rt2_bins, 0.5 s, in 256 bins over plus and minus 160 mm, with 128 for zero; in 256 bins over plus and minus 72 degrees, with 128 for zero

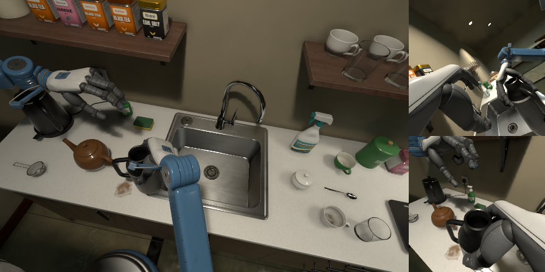R 515 -191 1107, -13 53 -84, 97 24 0, 105, tips 21 4 177, 29 130 178, 5 132 178, -18 126 173, -39 128 154. L 638 -54 1245, 5 -66 -75, -6 75 -66, 102, tips 22 -4 177, 33 -128 178, 9 -128 178, -14 -57 94, -30 -55 85. Camera 211 -446 1775, 59 6 -81, 18 -98 6

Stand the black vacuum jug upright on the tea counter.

0 98 194 116 128 128 136 86 128 128 128 128 128 128 128 128 128 128 128 128 128 128 128 128 129 128 128 128 128 64 128 128 128 128 128 128 128 128 128 128 128 128 128 128 128
